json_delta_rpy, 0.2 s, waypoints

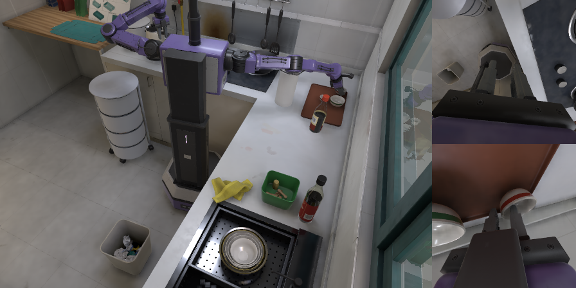R 417 -871 830, 26 -51 -82, 97 10 24, 25. L 330 311 1080, 0 0 -100, 71 -70 1, 30. Base. Camera -1326 -476 1899, 69 17 -70, 26 -97 2

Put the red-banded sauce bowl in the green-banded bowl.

{"right": {"position": {"x": 0.1, "y": -0.1, "z": 0.8}, "grip": 0.00}, "left": {"position": {"x": -0.3, "y": 0.2, "z": 0.0}}}
